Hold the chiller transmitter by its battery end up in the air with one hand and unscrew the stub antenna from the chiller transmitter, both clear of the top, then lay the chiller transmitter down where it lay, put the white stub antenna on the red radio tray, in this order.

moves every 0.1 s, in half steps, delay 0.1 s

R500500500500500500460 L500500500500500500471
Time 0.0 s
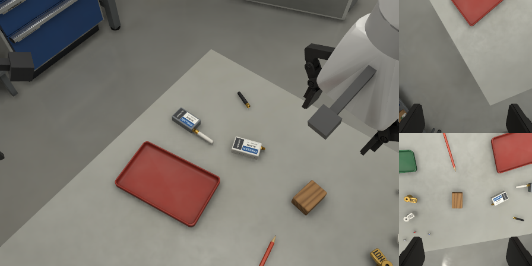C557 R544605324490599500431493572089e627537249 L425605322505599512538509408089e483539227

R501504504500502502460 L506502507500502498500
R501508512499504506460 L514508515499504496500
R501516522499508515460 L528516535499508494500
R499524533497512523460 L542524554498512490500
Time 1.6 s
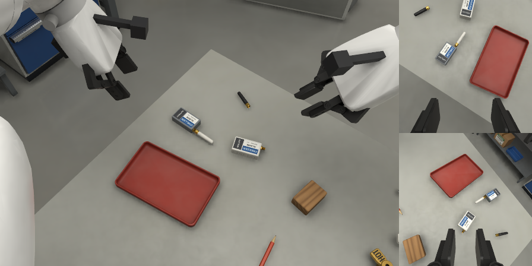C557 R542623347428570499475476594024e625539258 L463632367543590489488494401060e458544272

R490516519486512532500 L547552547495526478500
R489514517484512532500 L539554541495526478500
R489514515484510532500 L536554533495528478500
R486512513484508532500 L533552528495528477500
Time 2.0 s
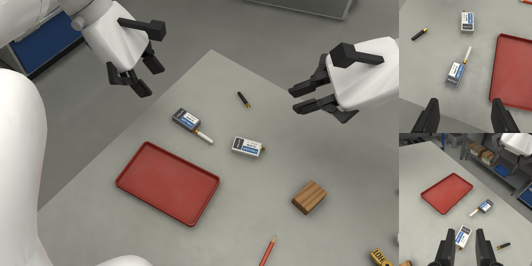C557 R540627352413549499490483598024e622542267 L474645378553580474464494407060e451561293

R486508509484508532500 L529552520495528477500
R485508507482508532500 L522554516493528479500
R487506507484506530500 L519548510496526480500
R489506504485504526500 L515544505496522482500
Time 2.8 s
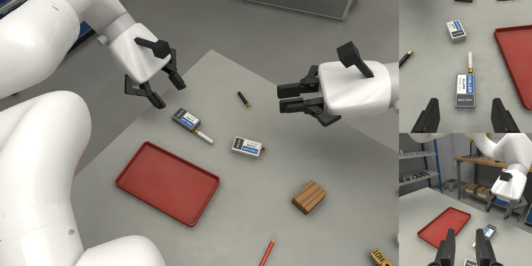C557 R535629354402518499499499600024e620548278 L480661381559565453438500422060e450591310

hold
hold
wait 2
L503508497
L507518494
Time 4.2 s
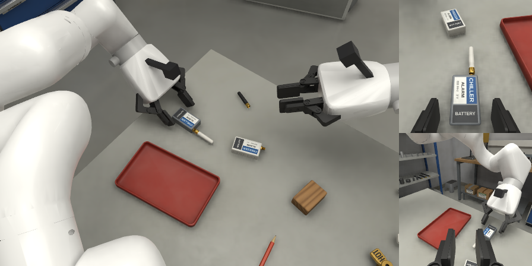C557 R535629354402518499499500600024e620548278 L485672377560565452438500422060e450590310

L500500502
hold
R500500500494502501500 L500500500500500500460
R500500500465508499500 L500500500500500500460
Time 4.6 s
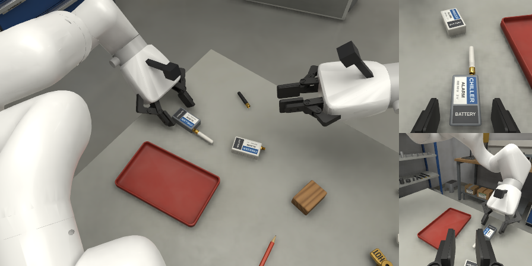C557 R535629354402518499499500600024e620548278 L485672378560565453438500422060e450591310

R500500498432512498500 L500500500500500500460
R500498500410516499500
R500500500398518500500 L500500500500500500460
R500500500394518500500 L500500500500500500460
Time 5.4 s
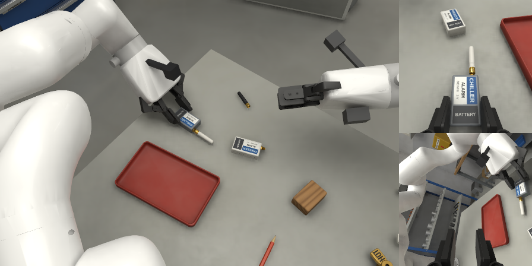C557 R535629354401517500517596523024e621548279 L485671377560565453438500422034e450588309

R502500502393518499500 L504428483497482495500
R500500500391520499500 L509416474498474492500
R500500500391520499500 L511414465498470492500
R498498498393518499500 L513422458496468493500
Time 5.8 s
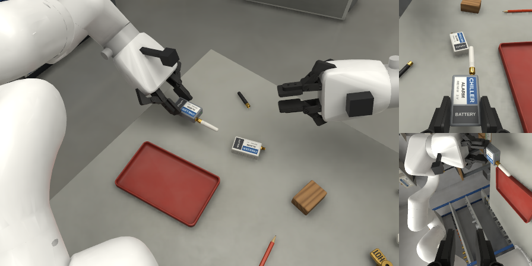C557 R535629354402517500516587454024e620548279 L486657374567562459447501415034e447576303

R500500500391518499500 L518428453496468491500
R500500500391520499500 L524436452498468490500
R502502500393520499500 L525444454498468490500
R500500500393520499500 L531452456496468491500
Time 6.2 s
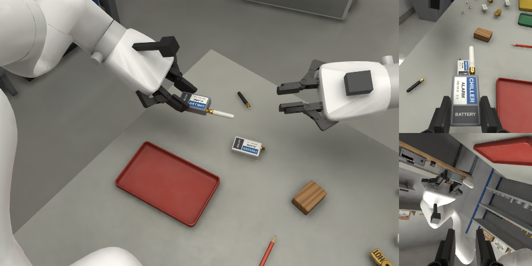C557 R535629354401517499505527404024e621548279 L490642365578558476469502405034e447556286

R500500500391518499500 L537462461496470493500
R498498500391518499500 L537472474498472492500
R502500502391520499500 L533480485498476492500
R500500500393520499500 L525490493497482495500
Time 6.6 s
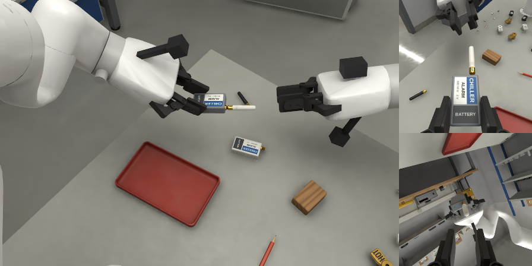C557 R535629354402517500490442419024e622548279 L498633357585552495493501400034e456544270

R500500498393518499500 L518494496500490498500
R498498500393518499500 L510498498500496500500
R502500502391520499500e496500499
R500500500391520499500
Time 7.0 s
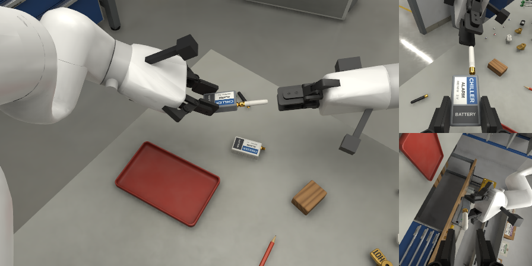C557 R535629354402518500482402487024e622548279 L501632356586551500500500400034e458542267

R500500500396518500500
R500500500404516500500
R500502500418514499500
R498500498449508499500
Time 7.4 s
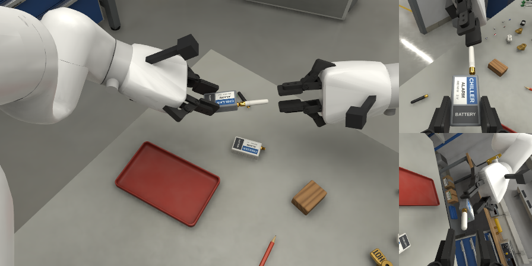C557 R535629354402517500486420558024e622548279 L501632356586551500500500400034e458542267

hold
R502500502498502500500
hold
R500500500500500500500
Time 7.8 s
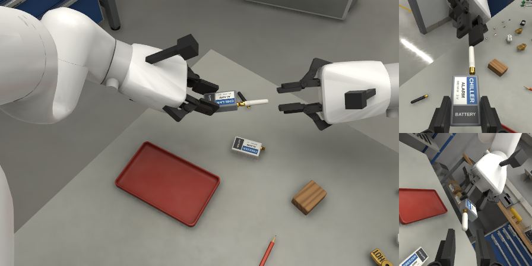C557 R535629354402517500487430570024e622548279 L501632356586551500500500400034e458542267

hold
R498500500
R487504499
R473506500
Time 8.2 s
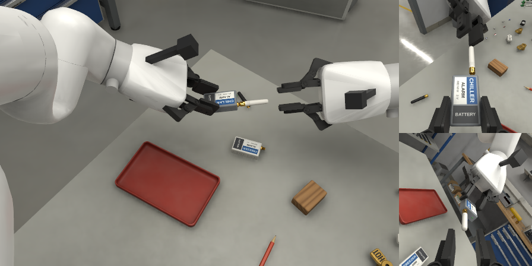C557 R535629354402517500487430570024e622548280 L501632356586551500500500400034e458542267

R454508498
R447510499
R442508498
R453510500
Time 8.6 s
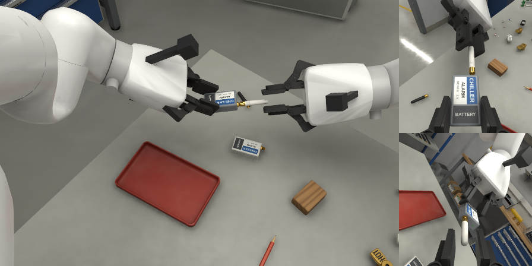C557 R525631354402517499487430570024e618551283 L501632356586551500500500400034e458542267

R467506501
R479502498
R490502500
hold
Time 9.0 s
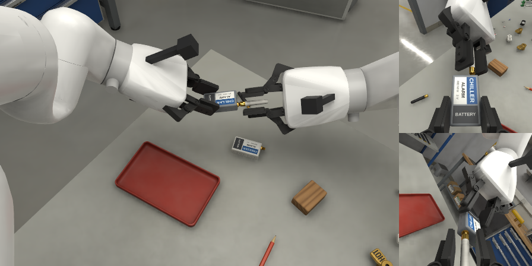C557 R519632354402517499487430570024e616552284 L501632356586551500500500400034e458542267

hold
hold
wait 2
R500498500500500500476
hold
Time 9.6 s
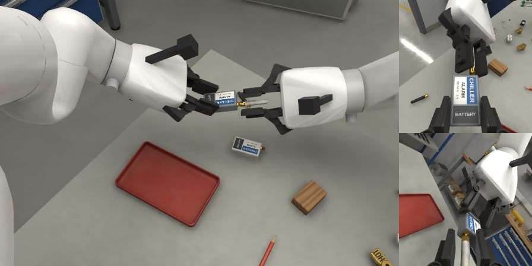C557 R518632354402517500487430570024e616552284 L501632356586551500500500400034e458542267

hold
hold
hold
hold
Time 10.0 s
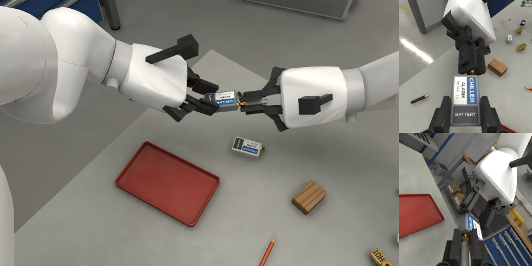C557 R518632354402517499487430570009e616552284 L501632356586551500500500400034e458542267

hold
hold
R500500500518498500500
R500500500553492501500
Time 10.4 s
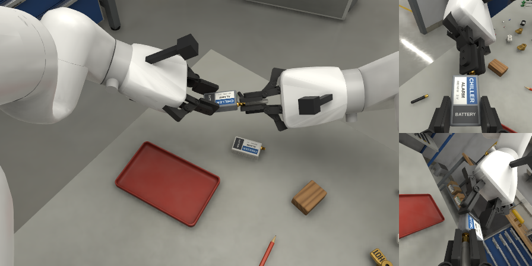C557 R518632354402517500487429569008e616552284 L501632356586551500500500400034e458542267

R500500500582486501500
R502500502598482501500
R502500502607480501500e491500496
R500500502613480500500
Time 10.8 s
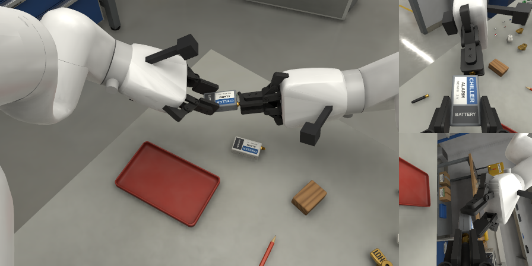C557 R518632354401517499483402503008e615552283 L501632356586551501501500400034e458542267

R500500500613482500500
R500500500611482501500
R500500500611480501500
R500500500611480501500
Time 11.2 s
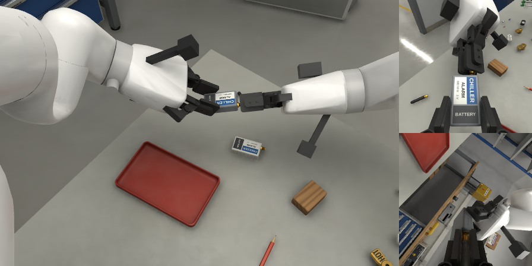C557 R518632354402517500487425436008e615552282 L501632356586551500500500400034e458542267

R500502500611480501500
R502502500611480501500
R502502500611482501500 L500498500500500498500
R502502500611482501500
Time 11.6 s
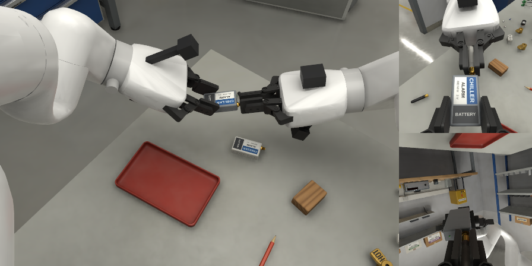C557 R518632354401517500501506400008e614552282 L501632356586551500501500400034e458542267

R502502500611480501500e490500494
R502502502609480501500
R500502502611482501500
R500502502613482500500
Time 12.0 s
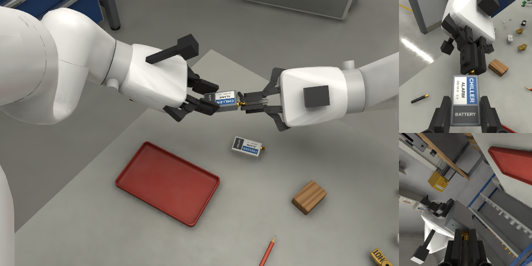C557 R518632353401517499513577437008e612552281 L501632356586551501501500400034e458542267

R502502502611482501500
R502502502611482501500
R502502502611482501500
R500500502611482501500
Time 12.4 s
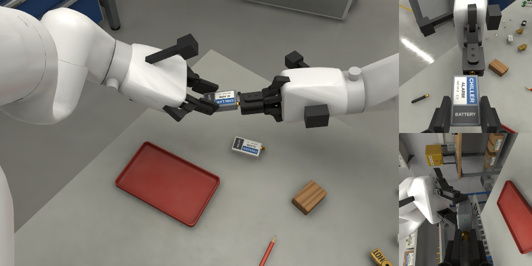C557 R518632353401517500517598505008e612552281 L501632356586551501501500400034e458542267

R501500504609482501500
R500500502611482501500e490500494
R500500502611482501500
R500498502611482501500
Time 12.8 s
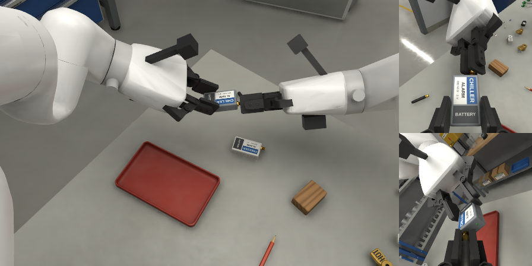C557 R519633353401517500511564576008e611552281 L501632356586551500501500400034e458542267

R500498502613480500500
R500498502611482501500
R500498500605482502500
R500498500595484502500
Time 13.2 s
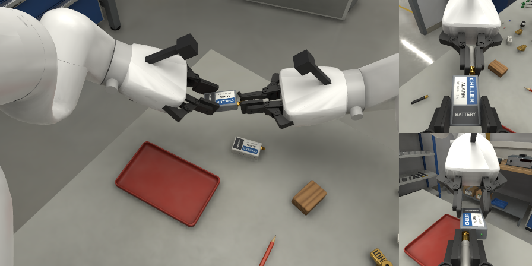C557 R519633354402517500498487599008e610552280 L501632356587550500500500400034e458542267

R500498500570488501500
R500498500533494501500
hold
R500498500500500500500
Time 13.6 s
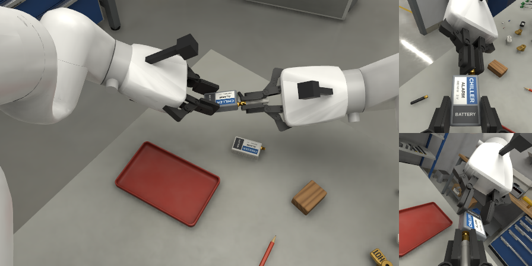C557 R519632354402517500491449585008e610552280 L501632356587550500500500400034e458542267

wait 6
R500498500500500500511
hold
hold
hold
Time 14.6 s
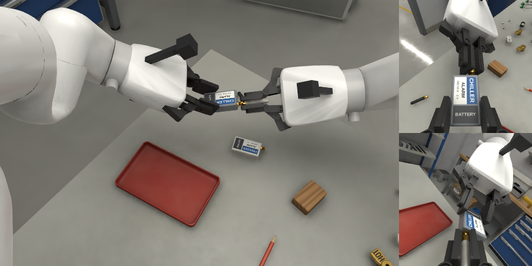C557 R519632354402518500491449585011e610552279 L501632356587550500500500400034e458542268

hold
hold
R500502498482504500500
R500502498447510501500
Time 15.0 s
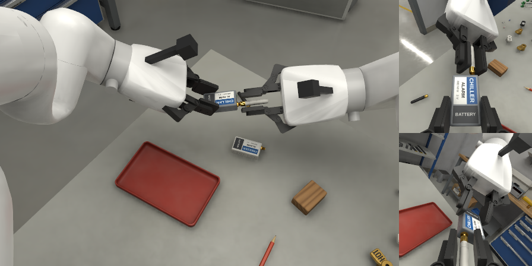C557 R519632354402518500491450586019e610552280 L501632356586550500500500400034e458542267

R500500500418514499500e498500500
R502500502400518499500e498500500
R500498500391518499500
R500502498389518499500
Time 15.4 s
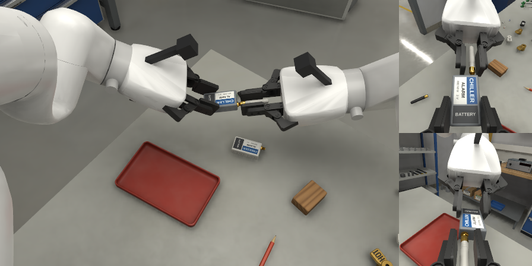C557 R519632354401517500502510599019e610552280 L501632356586550500500500400034e458542267

R500500500389520499500
R500500500389520499500
R500498500389520499500
R500500500391518499500
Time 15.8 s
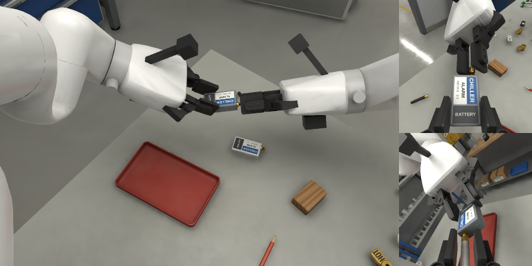C557 R519632354401517500514579559019e611552281 L501632356586550500500500400034e458542267

R500500500389520499500
R500500502387520500500
R500500500387520500500e500500500
R502500500391518499500e498500498
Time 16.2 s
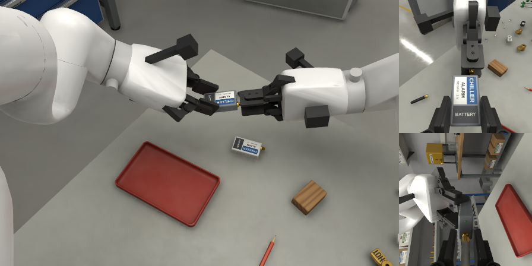C557 R519632354401517500516597480019e612552281 L501632356586550500500500400034e458542267

R500500498389518499500
R500500500389520497500
R500500502389520497500
R498498498389518499500
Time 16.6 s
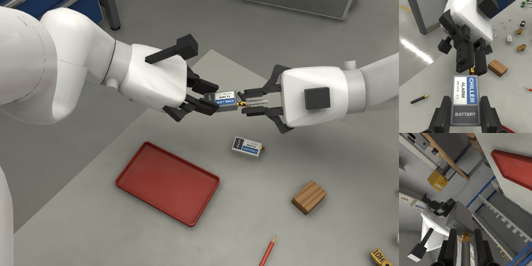C557 R519632354402518500509550414019e613552281 L501632356586550500500500400034e458542267

R500500502389520499500
R500500500389520499500
R500500498389520499500
R502500502389520499500
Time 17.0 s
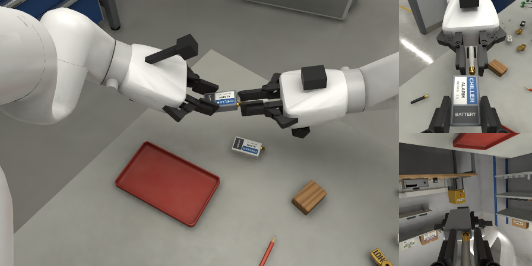C557 R518632353402517500497482402019e614552282 L501632356586550500500500400034e458542267

R500500500389518499500
R500500500389518499500
R500500500389520499500e498500500
R500500500389520499500
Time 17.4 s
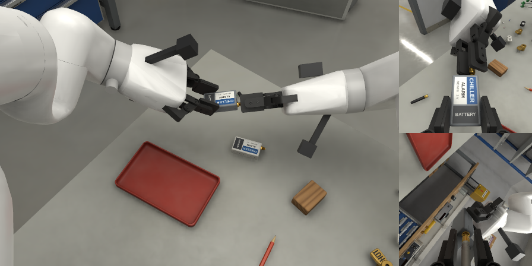C557 R519632354402517500485416447019e615552283 L501632356586550500500500400034e458542267

R500500500391518499500
R500500502389520499500
R500500500396518500500
R500500498406516500500
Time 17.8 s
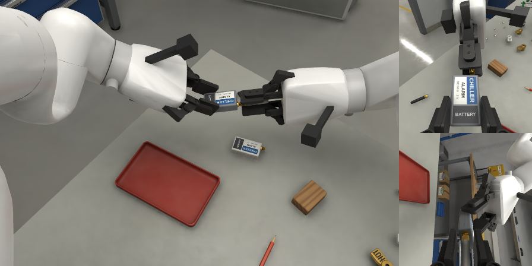C557 R519632354402517500483405528019e616552283 L501632356586550500500500400034e458542267

R500500502430512499500
R500500500465506499500
hold
hold
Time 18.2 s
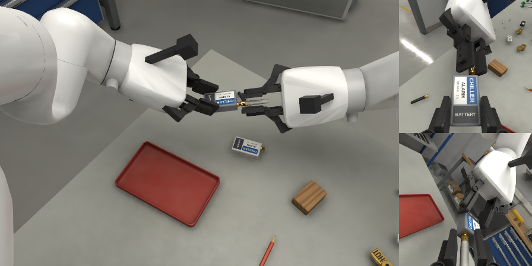C557 R519632354402517500488431572019e616552284 L501632356586550500500500400034e458542267

hold
R500498500500500500481
hold
hold
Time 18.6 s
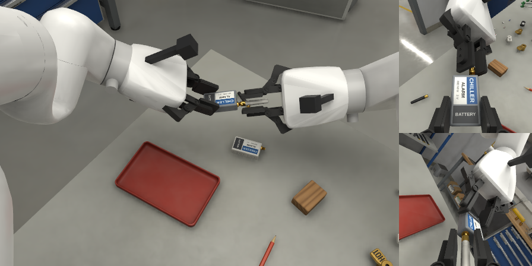C557 R519632354401517500488431571015e617552283 L501632356586550500500500400034e458542267

hold
hold
hold
R500500500520496500500
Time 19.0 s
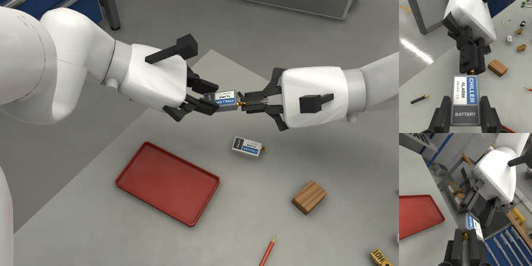C557 R519632354402517500488431571008e617552283 L501632356586550500500500400034e458542267

R500500500553490501500
R500500500582486501500
R500500500600484501500
R500500500609482501500e490500494
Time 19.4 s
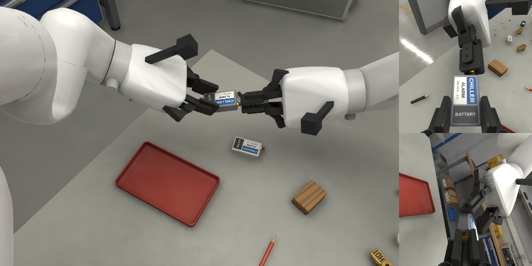C557 R519632353402517500484407534008e616552283 L501632356586550500500500400034e458542267

R500500502609480501500
R500500502611480501500
R500500500611482501500
R500500500611482501500
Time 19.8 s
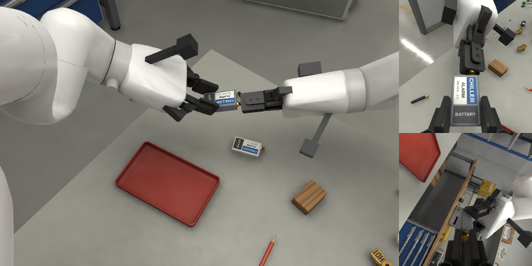C557 R519632354401517500486418444008e615552283 L501632356586550500500500400034e458542267

R500500500611482501500
R500500500611480501500
R500500500609482501500
R500500500611482501500
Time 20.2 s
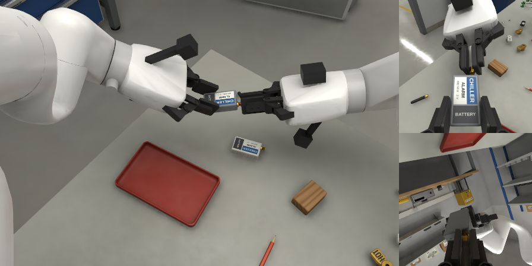C557 R519632354401517500498484401008e614552282 L501632356586550500500500400034e458542267

R500500500613480500500e490500494
R500500502611480501500e489500494
R500500500611480503500
R500500500611482501500
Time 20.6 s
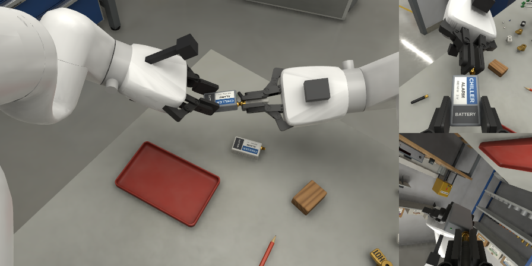C557 R519632354401517499511561422008e613552281 L501632356586550500500500400034e458542267

R500500500613482500500
R500500500611480501500
R500500500611480501500
R500500500611480503500
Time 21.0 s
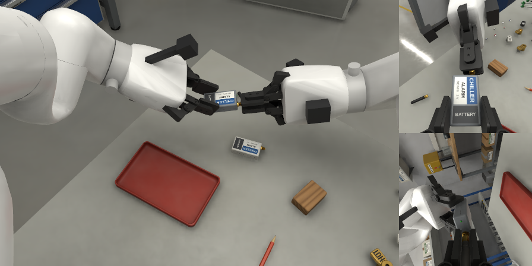C557 R519632354402518500518598494008e612552281 L501632356586550500500500400034e458542267

R500500500611480503500
R500500500611480501500
R500500500611482501500e490500494
R500500500609482501500e489500494
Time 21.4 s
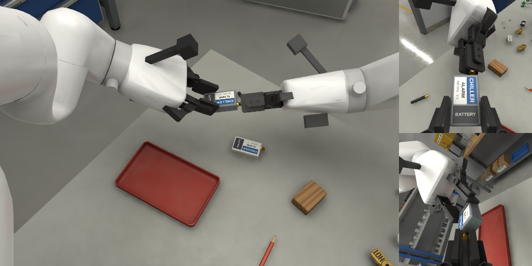C557 R519632354402518500512570570008e611552280 L501632356586550500500500400034e458542267

R500500500609480501500
R500500500611480501500
R500500500611480501500
R500500500607482501500
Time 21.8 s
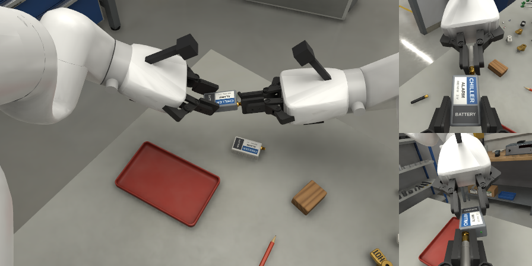C557 R519632354402518500499497600008e610552280 L501632356586550500500500400034e458542267

R500500500597484502500
R500500500570488501500
R500500500533494501500
hold
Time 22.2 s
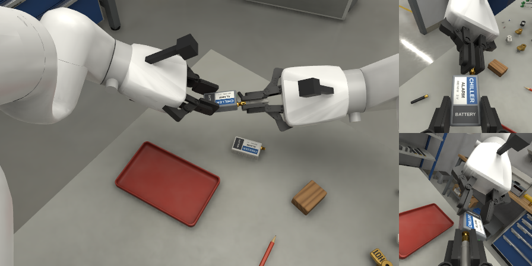C557 R519632354401517500491450586008e610552279 L501632356586550500500500400034e458542267

R500500500500500500500
hold
R500500500500500500511
hold
hold
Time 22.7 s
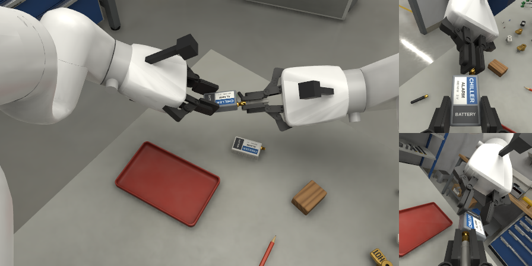C557 R519632354402517500491449585008e610552279 L501632356586550500500500400034e458542267

hold
hold
hold
R500500500482504500500
